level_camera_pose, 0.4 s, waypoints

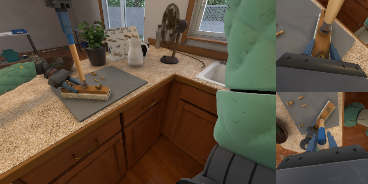R -287 68 529, -1 100 -1, 71 0 -70, 33. L -329 349 536, 81 58 -7, -8 0 -100, 48. Base. Camera 408, 0 57 82, 100 -1 0
R428517382499600499571500430033 L418587384581558493492500400048 B500500500

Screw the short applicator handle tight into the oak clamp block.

R428517381500600500590500457032 L418587384582558493492500400038
